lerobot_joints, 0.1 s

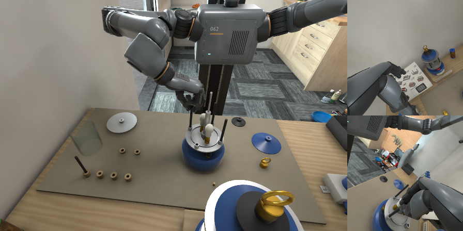R joints 75 80 -63 105 138 -69 -62, 518 -162 220, 0 14 -99, -14 98 14, 0, tips 16 39 123, 24 51 124, 6 55 125, -13 42 58. L joints 108 56 -57 66 -100 97 -148, 610 120 500, -1 0 -100, -100 0 1, 96, tips 17 13 122, 29 -106 123, 6 -107 125, -18 -107 121. Torso joints 652. Base. Camera 952 -176 562, -75 -7 -66, -8 100 -2
{"right_j1.pos": 75.4, "right_j2.pos": 80.0, "right_j3.pos": -62.7, "right_j4.pos": 104.7, "right_j5.pos": 138.3, "right_j6.pos": -69.3, "right_j7.pos": -62.2, "right_grip.pos": 0, "right_thumb_x.pos": 16.2, "right_thumb_y.pos": 38.9, "right_thumb_z.pos": 123.0, "right_index_x.pos": 23.8, "right_index_y.pos": 50.6, "right_index_z.pos": 124.1, "right_middle_x.pos": 5.6, "right_middle_y.pos": 54.7, "right_middle_z.pos": 124.7, "right_ring_x.pos": -13.4, "right_ring_y.pos": 41.7, "right_ring_z.pos": 58.4, "left_j1.pos": 108.4, "left_j2.pos": 56.5, "left_j3.pos": -56.9, "left_j4.pos": 65.8, "left_j5.pos": -99.5, "left_j6.pos": 96.8, "left_j7.pos": -147.8, "left_grip.pos": 100, "left_thumb_x.pos": 16.9, "left_thumb_y.pos": 12.6, "left_thumb_z.pos": 122.0, "left_index_x.pos": 29.1, "left_index_y.pos": -106.0, "left_index_z.pos": 123.5, "left_middle_x.pos": 5.6, "left_middle_y.pos": -106.9, "left_middle_z.pos": 124.6, "left_ring_x.pos": -18.0, "left_ring_y.pos": -107.0, "left_ring_z.pos": 121.0, "t1.pos": 652.0, "forward.pos": 0.0, "left.pos": 0.0, "turn_left.pos": 0.0}

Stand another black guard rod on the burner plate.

{"right_j1.pos": 74.9, "right_j2.pos": 79.8, "right_j3.pos": -62.9, "right_j4.pos": 104.7, "right_j5.pos": 138.0, "right_j6.pos": -68.9, "right_j7.pos": -62.5, "right_grip.pos": 0, "right_thumb_x.pos": 16.2, "right_thumb_y.pos": 37.7, "right_thumb_z.pos": 123.1, "right_index_x.pos": 23.7, "right_index_y.pos": 50.8, "right_index_z.pos": 124.2, "right_middle_x.pos": 5.6, "right_middle_y.pos": 55.7, "right_middle_z.pos": 124.8, "right_ring_x.pos": -13.5, "right_ring_y.pos": 42.2, "right_ring_z.pos": 58.0, "left_j1.pos": 108.4, "left_j2.pos": 56.4, "left_j3.pos": -56.9, "left_j4.pos": 65.7, "left_j5.pos": -99.5, "left_j6.pos": 96.7, "left_j7.pos": -147.8, "left_grip.pos": 100, "left_thumb_x.pos": 16.8, "left_thumb_y.pos": 12.6, "left_thumb_z.pos": 122.0, "left_index_x.pos": 29.1, "left_index_y.pos": -106.0, "left_index_z.pos": 123.5, "left_middle_x.pos": 5.6, "left_middle_y.pos": -106.9, "left_middle_z.pos": 124.6, "left_ring_x.pos": -18.0, "left_ring_y.pos": -107.0, "left_ring_z.pos": 121.0, "t1.pos": 652.0, "forward.pos": 0.0, "left.pos": 0.0, "turn_left.pos": 0.0}
